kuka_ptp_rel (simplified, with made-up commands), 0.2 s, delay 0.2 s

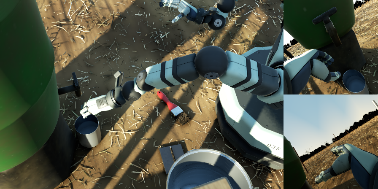R joints 130 14 47 122 14 82 50, 545 24 461, 62 78 4, 75 -61 25, 81, tips 13 -10 103, 18 89 104, 3 90 105, -11 90 102. L joints 128 24 -3 81 14 12 26, 664 447 274, 45 -8 -89, -59 -77 -23, 36, tips 13 -15 104, 18 -64 106, 3 -63 106, -11 -64 102. Torso joints 17. Camera 246 921 1194, 24 -54 -81, -90 -43 2

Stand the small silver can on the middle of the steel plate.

L: PTP_REL {A1 -7.47, A2 -5.53, A3 0.81, A4 -5.55, A5 6.21, A6 -1.11, A7 0.73}
L: GRIP(35.6)
